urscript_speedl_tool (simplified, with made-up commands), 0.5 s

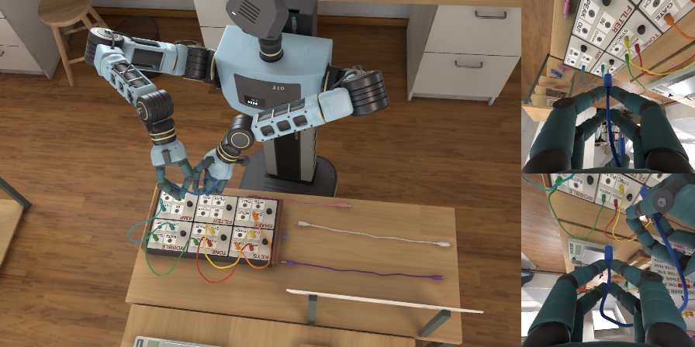R -285 1060 543, 14 76 -63, 98 0 22, 1, tips 19 -8 131, 19 10 131, -19 6 130, -19 -6 130. L -245 1145 595, -57 78 -27, 42 -1 -91, 2, tips 19 9 131, 19 -9 130, -19 -5 131, -19 7 130. Base. Camera 1383, -7 87 48, 100 8 0

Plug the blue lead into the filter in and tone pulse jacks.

right: speedl(in_tool([0.018, -0.002, 0.028, 0.06, 0.00, 0.07]), a=5)
right: rq_move(255)
right: set_thumb([0.000, 0.000, 0.000])
right: set_index([0.000, 0.000, 0.000])
right: set_middle([0.000, 0.000, 0.000])
right: set_ring([0.000, 0.000, 0.000])
left: speedl(in_tool([0.102, -0.002, 0.127, -0.03, 0.01, -0.03]), a=5)
left: rq_move(255)
left: set_thumb([0.000, 0.000, 0.000])
left: set_index([0.000, 0.000, 0.000])
left: set_middle([0.000, 0.000, 0.000])
left: set_ring([0.000, 0.000, 0.000])
set_base([0.000, 0.000, 0.000])
